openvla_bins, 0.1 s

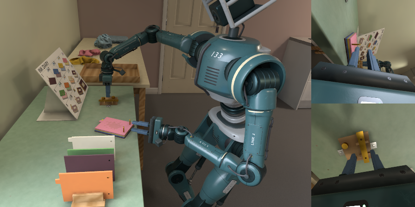R -270 -58 1293, -6 89 44, 12 45 -89, 40. L -93 101 1009, -97 -15 21, 10 -96 -24, 22. Base. Camera 604, 5 -89 -45

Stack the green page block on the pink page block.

128 128 128 128 128 128 94 128 132 118 114 123 129 52 128 128 128
